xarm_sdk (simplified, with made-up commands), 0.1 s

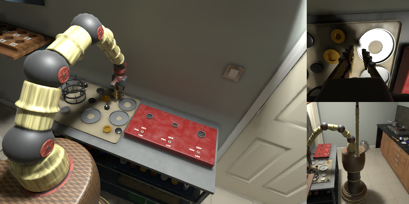R 695 5 60, 1 0 -100, -4 -100 0, 24. Base. Camera -166 -377 912, 72 11 -68, 28 -95 14
arm.set_servo_cartesian([694.9, 4.7, 60.5, -179.8, -0.3, -2.3])
arm.set_gripper_position(156)
base.move(0.0, 0.0, 0.0)

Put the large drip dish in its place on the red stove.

arm.set_servo_cartesian([695.0, 4.6, 37.6, -179.8, -0.4, -2.3])
base.move(-0.1, -0.1, 0.0)
